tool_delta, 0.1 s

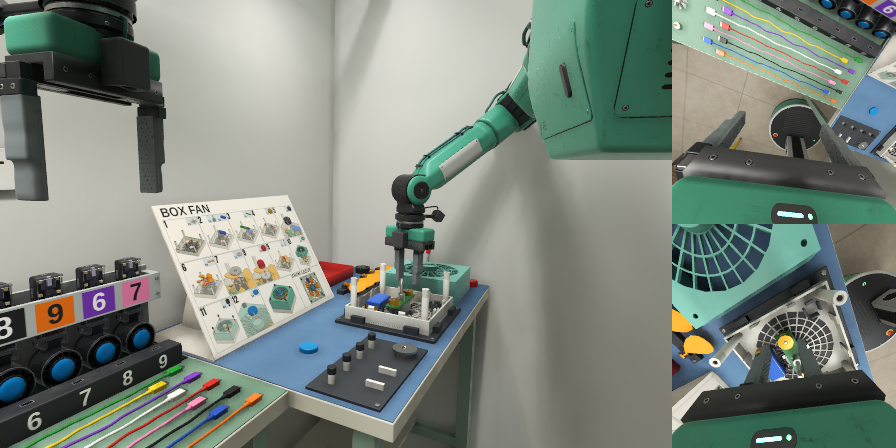R 174 252 955, 0 100 0, 67 0 -74, 39. L -204 13 359, 0 100 0, 30 0 96, 110. Base. Camera 336, 0 13 99, 100 -1 0

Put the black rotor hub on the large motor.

R513478471502501491525 L500500500500500500500 B500500500
